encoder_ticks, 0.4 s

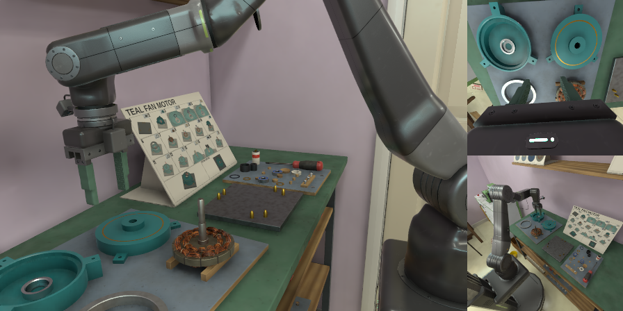R joints -25 44 59 0 77 30, 634 197 172, -1 -1 -100, -8 -100 1, 62. Torso joints 454. Base. Camera 187 648 403, 39 -88 -28, -92 -40 -3
1762,2551,2720,2045,2926,2386,62,454,0,0,2048

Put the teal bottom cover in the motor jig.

1718,2702,2537,2047,2953,2446,62,454,0,0,2048
